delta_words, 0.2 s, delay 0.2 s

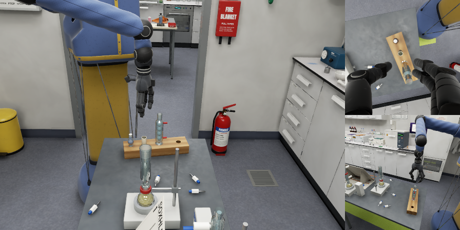R -106 592 1175, 1 100 6, 20 -6 98, 53, tips 0 -39 177, 15 37 178, -15 37 178. Camera 838, 2 47 88, 100 -4 0

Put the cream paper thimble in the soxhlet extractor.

R left 1 down 34 near 1 close 10t500506500i500495500m500496501
